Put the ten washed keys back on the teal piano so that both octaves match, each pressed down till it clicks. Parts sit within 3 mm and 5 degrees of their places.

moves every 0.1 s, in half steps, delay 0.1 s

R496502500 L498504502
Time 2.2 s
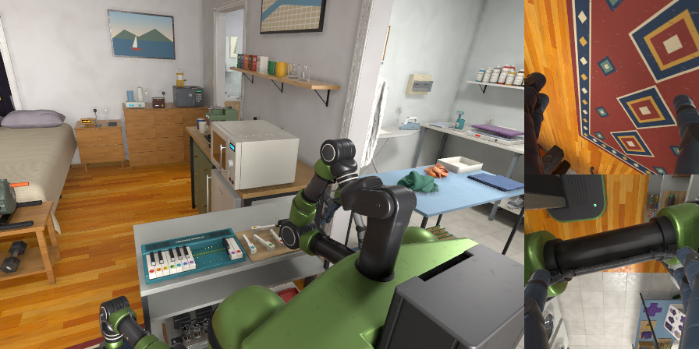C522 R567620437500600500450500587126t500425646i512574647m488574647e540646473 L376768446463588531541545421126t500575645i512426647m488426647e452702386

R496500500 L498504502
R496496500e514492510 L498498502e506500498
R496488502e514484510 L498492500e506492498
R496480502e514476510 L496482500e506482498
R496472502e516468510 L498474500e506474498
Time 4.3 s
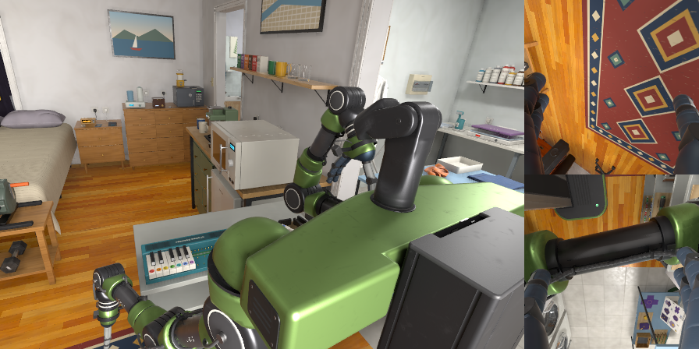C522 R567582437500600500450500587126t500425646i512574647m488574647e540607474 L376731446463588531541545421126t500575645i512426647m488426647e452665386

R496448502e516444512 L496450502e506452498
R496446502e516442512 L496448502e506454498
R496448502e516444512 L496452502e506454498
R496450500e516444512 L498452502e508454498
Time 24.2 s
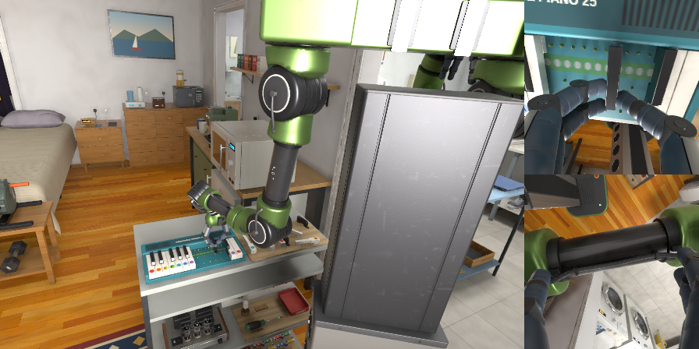C522 R631509458500600500516500599126t500425646i512574647m488574647e636534502 L465683502493600498591508540008t500512644i512488645m488488645e513616434

L500520498
L502510498502500500500
hold
L502500498
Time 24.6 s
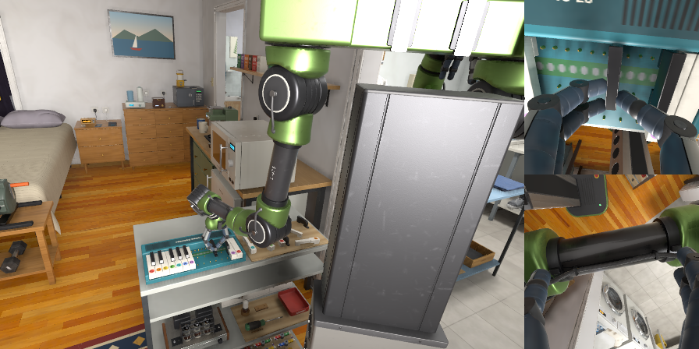C522 R631509458500600500516500599126t500425646i512574647m488574647e636534502 L465685502493600498591507540008t500512644i512488645m488488645e513616434

hold
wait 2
L500498496498500498500
L500498496498502498500t500494498i500506498m500506498
Lt500498499i500502499m500502499
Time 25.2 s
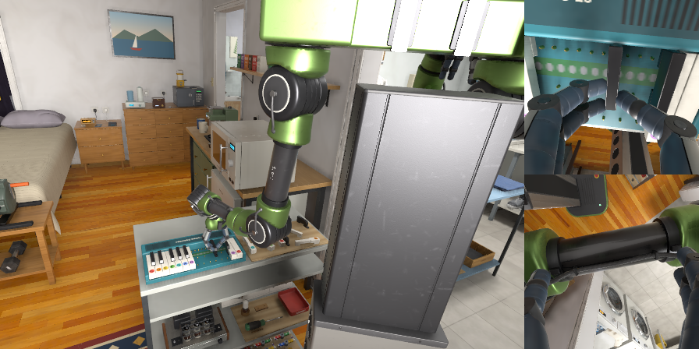C522 R631509457500600500516500599126t500425646i512574647m488574647e636534502 L465685502493600498591507540008t500512644i512488645m488488645e512616434

Lt500501500i500499500m500499500
Lt500502500i500498500m500498500
hold
hold
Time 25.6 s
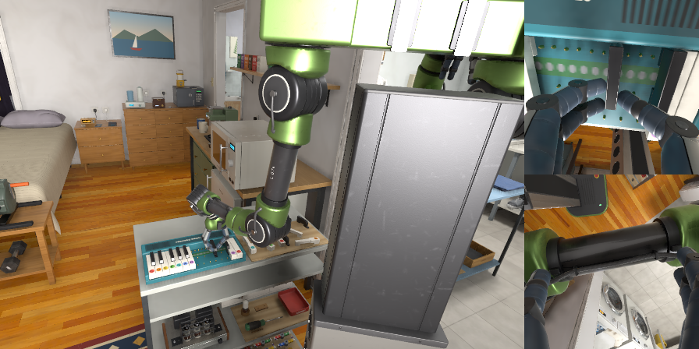C522 R631509458500600500516500599126t500425646i512574647m488574647e636534502 L465685502494600498592507539012t500515644i512486646m488486646e512616434

L500496500
L498486504502498496500
L494474510504498492500t500499501i500502501m500502501
L490472514504498490500t500498501i500503501m500503501
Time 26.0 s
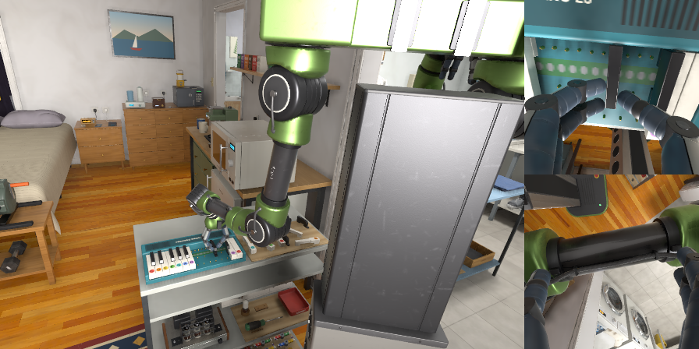C522 R631509457500600500516500599126t500425646i512574647m488574647e636534502 L465684503496600499592505540012t500515644i512486646m488486646e511616435

L490478514504498490500
Li500501500m500501500
L498498504t500496499i500504499m500504499
Lt500498500i500502500m500501500
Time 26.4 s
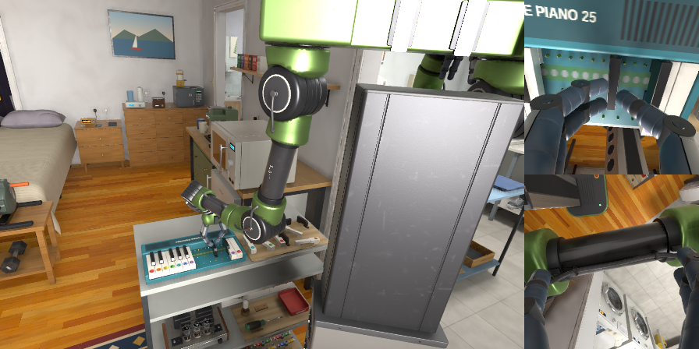C522 R631509458500600500516500599126t500425646i512574647m488574647e636534502 L464681505500600500591500541007t500513645i512489646m488489646e509615437

L502502498t500497499i500503499m500503499
Lt500500501i500500501m500500501
Lt500497499i500502499m500503499
Lt500502501i500499501m500499501
Lt500501500m500499500
L500500498
L502504498502500500500
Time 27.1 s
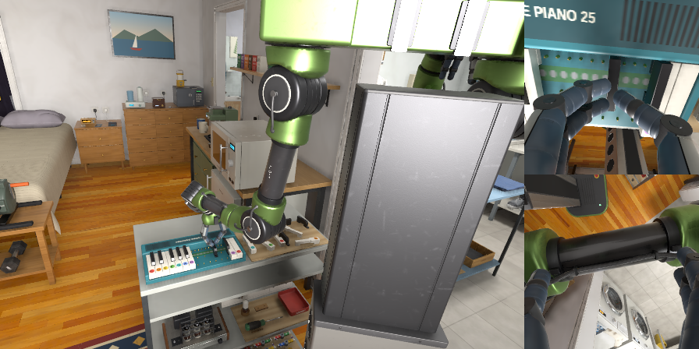C522 R631509458500600500516500599126t500425646i512574647m488574647e636534502 L464682505500600500591500541004t500511645i512490647m488490647e509615437

L502508498
L502512498
L500514498
L500516498t500500501
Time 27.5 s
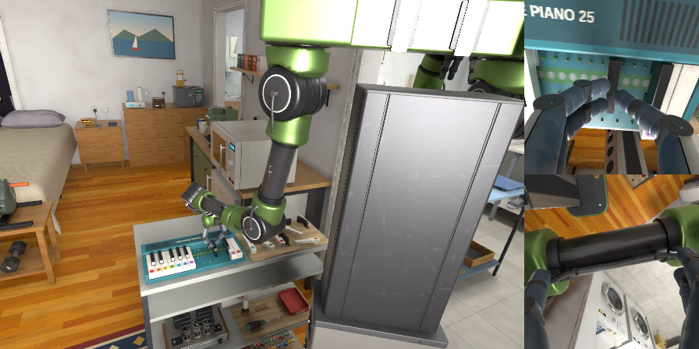C522 R631509457500600500516500599126t500425646i512574647m488574647e636534502 L464683505500600501591500541004t500511645i512490647m488490646e509615437

L502516498
hold
Li500501499
L500512496i500502499
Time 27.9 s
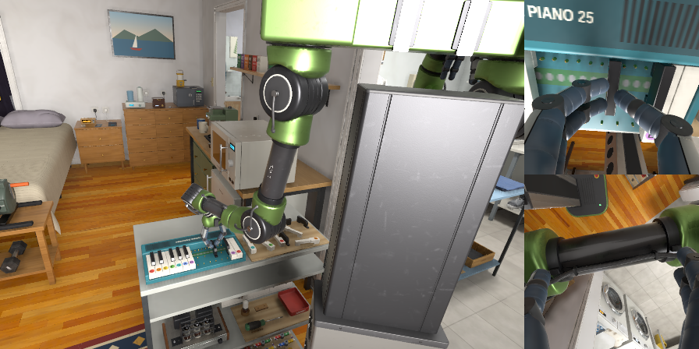C522 R632509457500600500516500599126t500425646i512574647m488574647e636535502 L464684505500600501591500541006t500511645i512488647m488488647e508615437

Lm500502500
Li500503499
L502510496m500503500
L502496498t500498500i500504499
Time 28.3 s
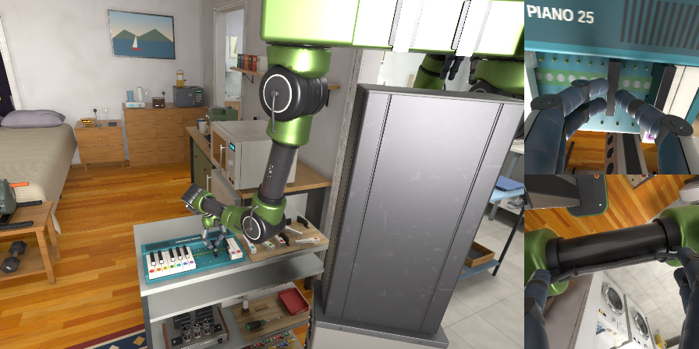C522 R631509457500600500516500599126t500425646i512574647m488574647e636535502 L464685505500600501591500541009t500513646i512488647m488488647e508615437

L502480498t500497499m500504499
L502476498t500496499m500505499
L504478498t500500499i500501499m500501499
L512484502t500510499i500490500m500490499
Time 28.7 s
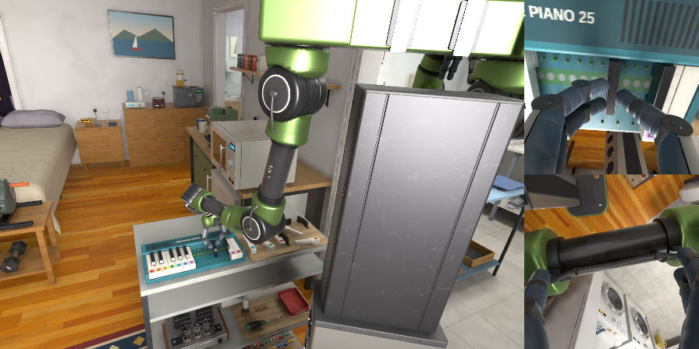C522 R631509458500600500516500599126t500425646i512574647m488574647e636534502 L464682505500600501591500541004t500511646i512491646m488491647e509616437

L524486512i500488501m500488500
L546488528
L570492545500502500500i500495500
L595496561
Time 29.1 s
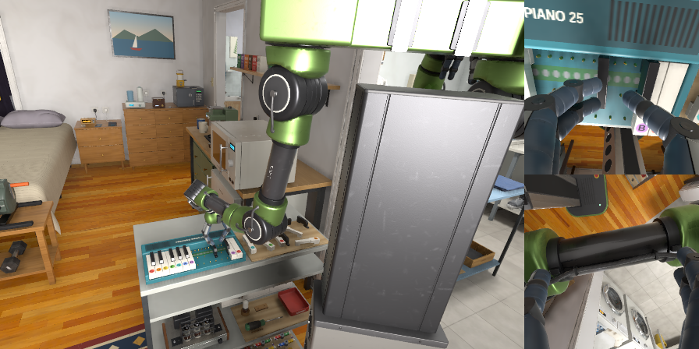C522 R631509457500600500516500599126t500425646i512574647m488574647e636534502 L469680508500600501591500541025t500522645i512480647m488480647e511616437

L615498573500504500500
L629498579
L633498583
L635498583
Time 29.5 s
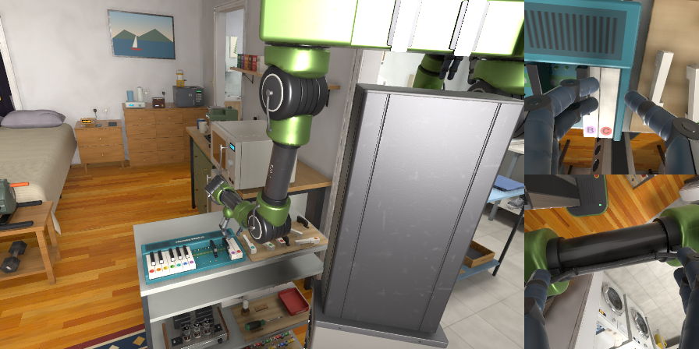C522 R631509458500600500516500599126t500425646i512574647m488574647e636534502 L491680522499600500592501539027t500522645i512479647m488479647e514616438

L633498585502498498500
L633498583502496498500
L633498585502494498500
L633498585502492498500
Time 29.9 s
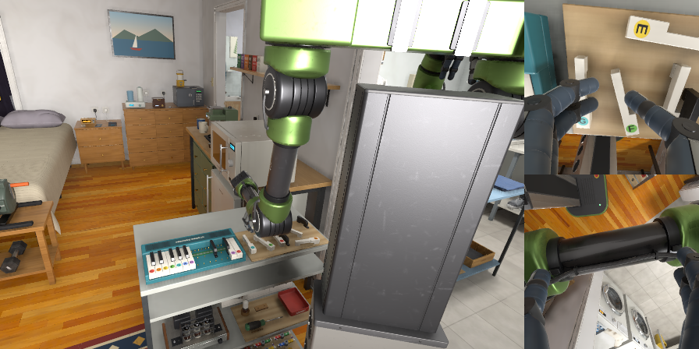C522 R631509458500600500516500599126t500425646i512574647m488574647e636534502 L511680535499600500592501540027t500522645i512479647m488479647e516615445

L633498585502490498500
L633498585500488498500
L635498585500486500500
L633498585502484500500
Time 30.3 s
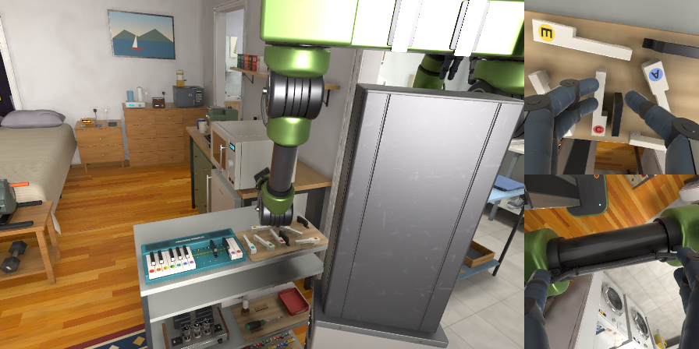C522 R631509458500600500516500599126t500425646i512574647m488574647e636534502 L537680552500600499589501547027t500522645i512479647m488479647e520611458

L629498581502482500500
L617498573502482498500
L599500563502484498500
L574504547502488498500
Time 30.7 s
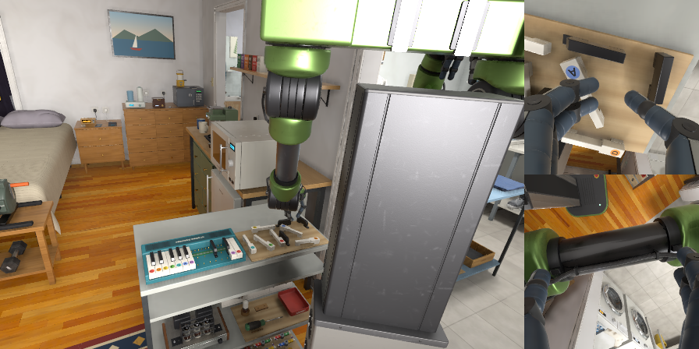C522 R631509458500600500516500599126t500425646i512574647m488574647e636534502 L556681563500600499584501554027t500522645i512479647m488479647e528604472

L548506530502492500500
L524508514
hold
hold
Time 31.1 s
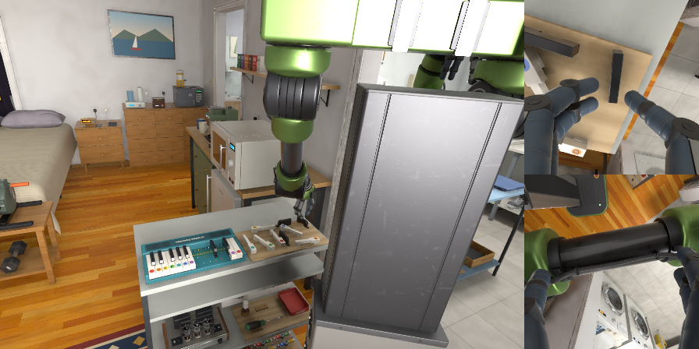C522 R631509458500600500516500599126t500425646i512574647m488574647e636534502 L565682569499600499581501558027t500522645i512479647m488479647e532601478

hold
hold
L500500498
hold
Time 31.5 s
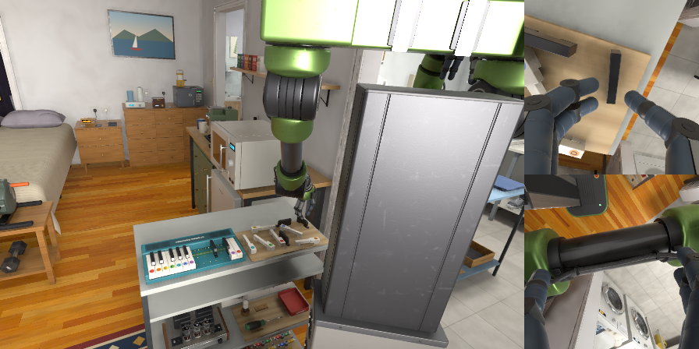C522 R631509457500600500516500599126t500425646i512574647m488574647e636534502 L565683569500600500581500558027t500522645i512479647m488479647e532601478

L500498498
L500502498
L500510498
L500518498500500498500
L500524498
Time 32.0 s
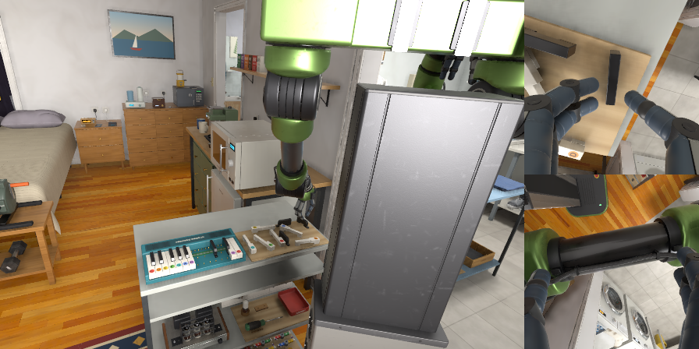C522 R631509457500600500516500599126t500425646i512574647m488574647e636534502 L565684569500600500581500558027t500522645i512479647m488479647e532600479

L498524500m500501500
L500520498t500496499i500503499m500504499
L500510498t500497500i500503500m500504500
L500504496t500497499m500503499
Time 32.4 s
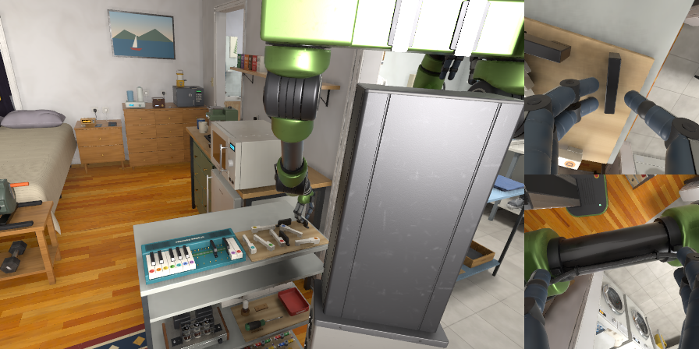C522 R631509458500600500516500599126t500425646i512574647m488574647e636534502 L565688569500600500581500558024t500521645i512480646m488481646e532598481

Lt500494498i500505499m500506498
Lt500500501i500501500m500501500
Lt500497500i500502500m500503500
Lt500501502i500501501m500500502
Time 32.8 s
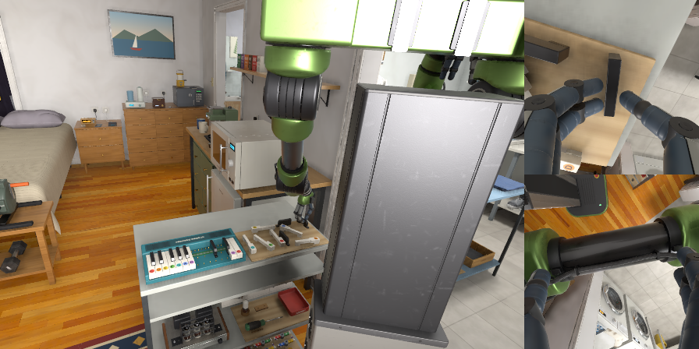C522 R631509457500600500516500599126t500425646i512574647m488574647e636534502 L565688569500600500581500558016t500517645i512483646m488485646e532598481

Lt500497501i500504501m500503501
Lt500497500i500504500m500504500
Lt500495500i500505500
Lt500496499i500503499m500504499
Lt500492497i500506498m500507498
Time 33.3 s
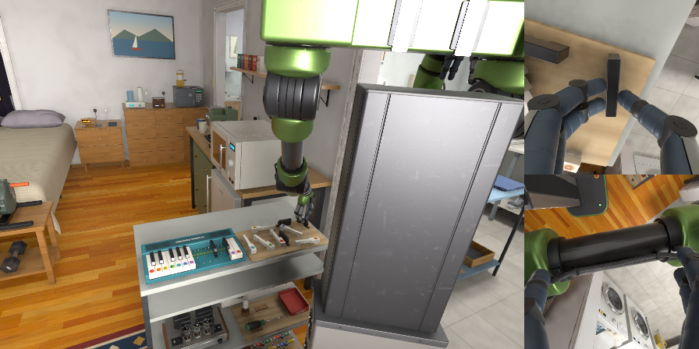C522 R631509458500600500516500599126t500425646i512574647m488574647e636534502 L565688569500600500581500558010t500514646i512487647m488488647e532598481

Lt500488494i500509496m500510496
Li500509496
Lt500488495i500510496m500510496
Lt500489496m500511496
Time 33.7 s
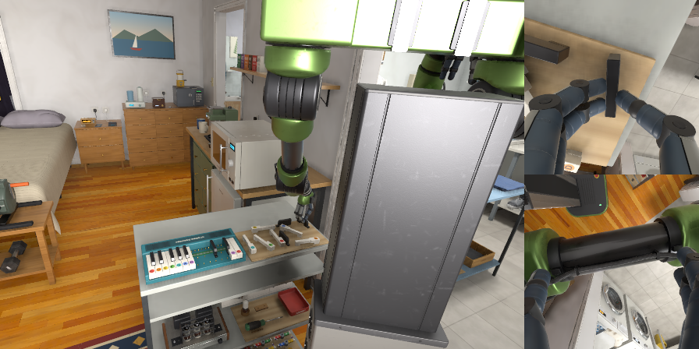C522 R631509457500600500516500599126t500425646i512574647m488574647e636534502 L565688569500600500581500558007t500512644i512488646m488489646e532598481

hold
hold
L500486498
L500472498
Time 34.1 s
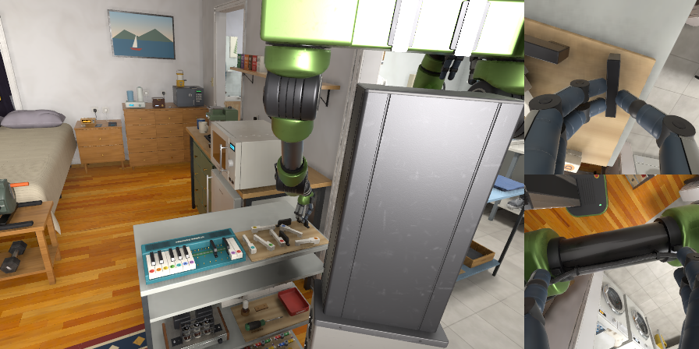C522 R631509457500600500516500599126t500425646i512574647m488574647e636534502 L565688569500600500581500558007t500512645i512488646m488489647e532598481

L500450496
L498432496
L490428490
L476436482500504500500
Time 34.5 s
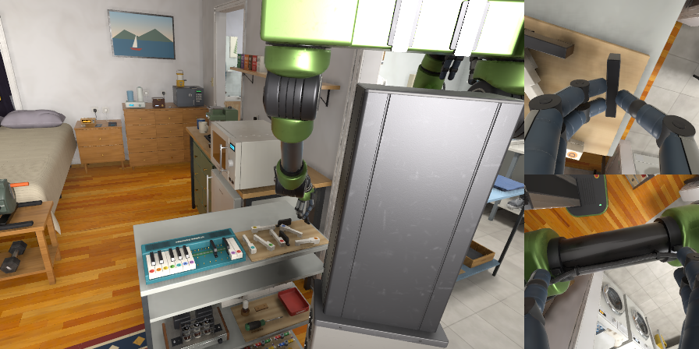C522 R631509458500600500516500599126t500425646i512574647m488574647e636534502 L565680569500600500581500558007t500512645i512488646m488489647e531602476

L452458468500508502500
L430476455500512502500
L405492439498516502500
L387498425498518502500
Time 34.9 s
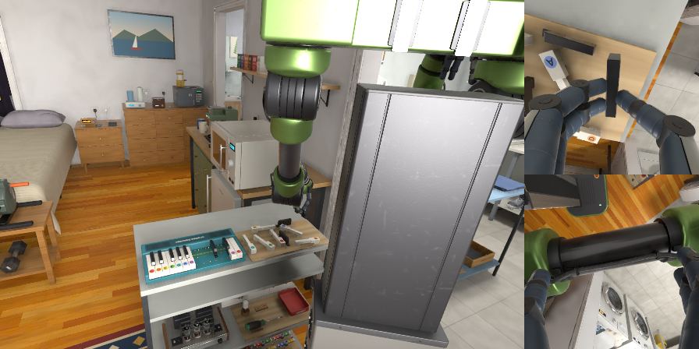C522 R631509457500600500516500599126t500425646i512574647m488574647e636534502 L556673564500600500584500554007t500512645i512488646m488489647e526607467

L375500417498518502500
L371500415498516502500
L371498415498516502500
L371498415498514502500
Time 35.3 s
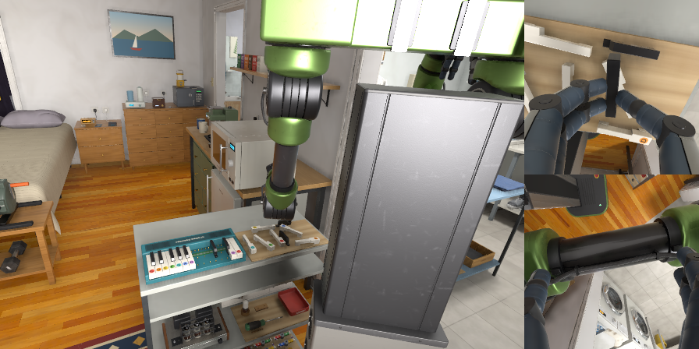C522 R631509457500600500516500599126t500425646i512574647m488574647e636534502 L535673550499600500589501545007t500512645i512488646m488489647e519613454

L371500415498512502500
L371500415498510502500
L369500417498508504500
L369500415498506504500
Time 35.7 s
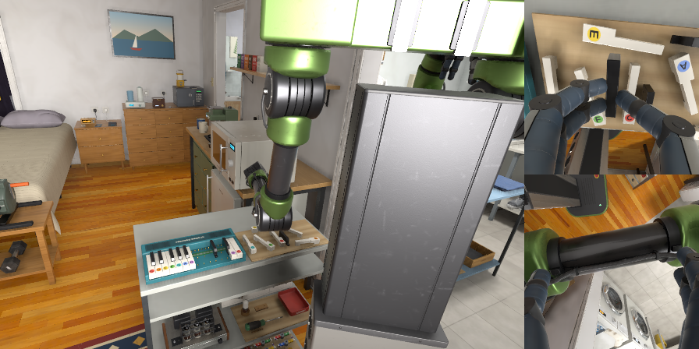C522 R631509457500600500516500599126t500425646i512574647m488574647e636534502 L512673536498600500592501539007t500512645i512488646m488489647e515615444

L369500415
L371500415496502502500
L371500415
L369500415496500504500
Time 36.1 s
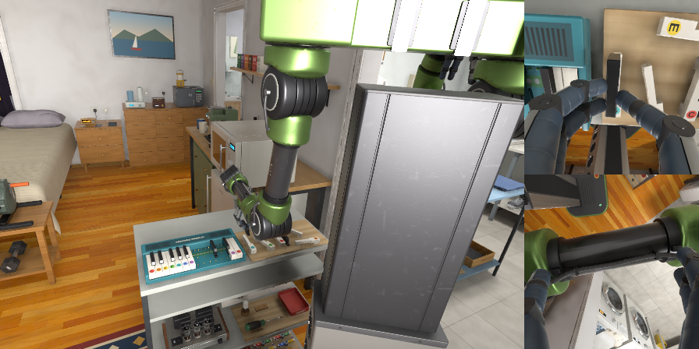C522 R631509457500600500516500599126t500425646i512574647m488574647e636534502 L489673522498600499593503536007t500512645i512488646m488489647e513616439

L369500415498498504500
L369498417498498504500
L375498419498498504500
L383498423498498504500
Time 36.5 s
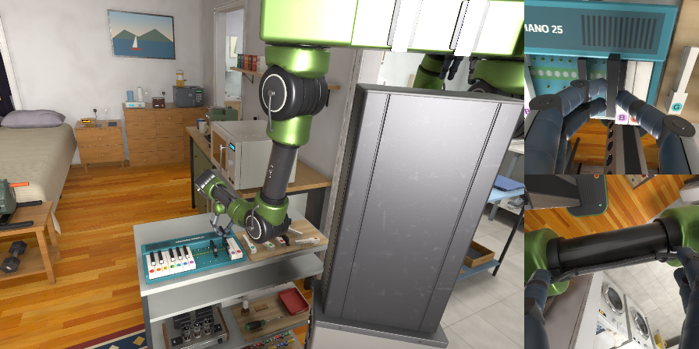C522 R631509458500600500516500599126t500425646i512574647m488574647e636534502 L467673508496600499593504537007t500512645i512488646m488489647e509615438

L403502435
L424506451
L452510470
L476514482498500502500
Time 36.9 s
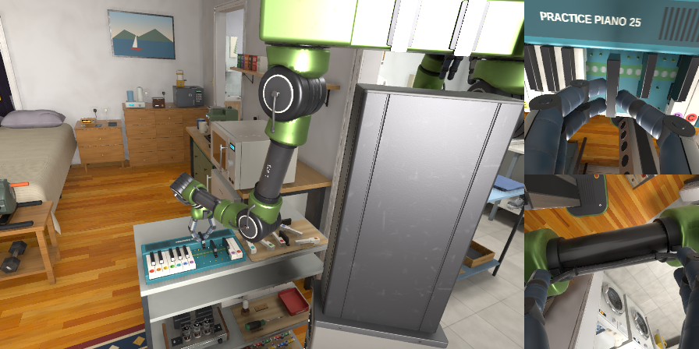C522 R631509457500600500516500599126t500425646i512574647m488574647e636534502 L450674498495600498592505538007t500512645i512488646m488489647e504615439

L490512492
L498510496
hold
hold
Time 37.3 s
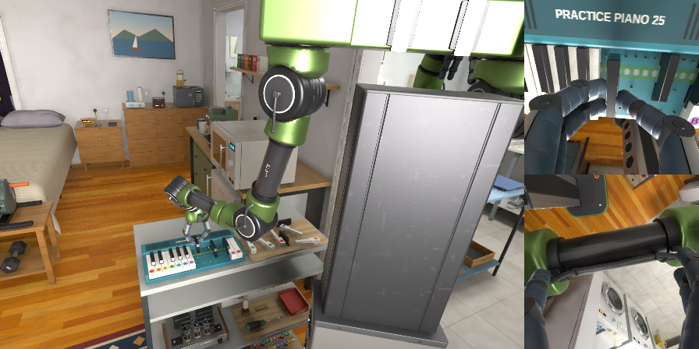C522 R631509458500600500516500599126t500425646i512574647m488574647e636534502 L448676497495600498592506538007t500512645i512488646m488489647e503614439

hold
L500500500498500500500
L500502502
L502508502
L502514500
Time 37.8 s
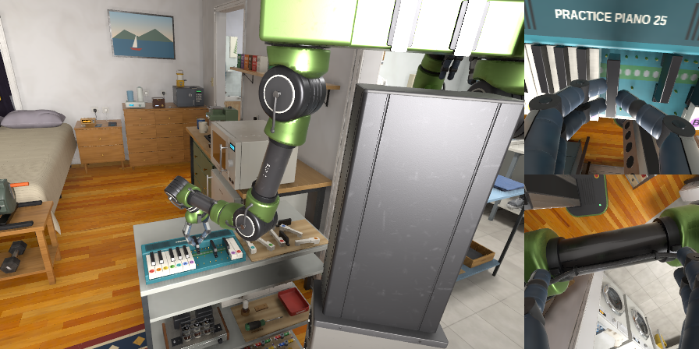C522 R631509457500600500516500599126t500425646i512574647m488574647e636534502 L448676497495600497592506538007t500512645i512488646m488489647e503614439

L502524498
L502532498
L502534498
L502530498
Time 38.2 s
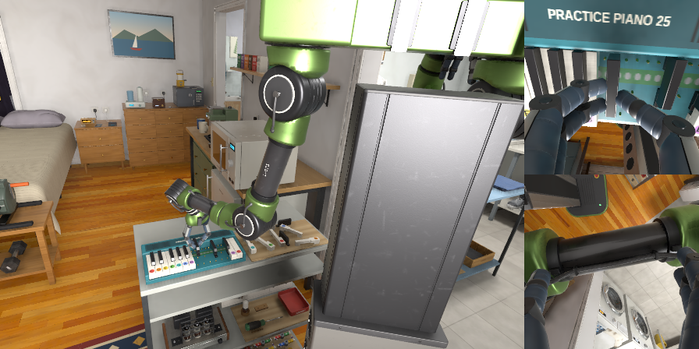C522 R631509458500600500516500599126t500425646i512574647m488574647e636534502 L448681497495600496592506538007t500512645i512488646m488489647e502614440

L502520498
hold
L500502498
hold
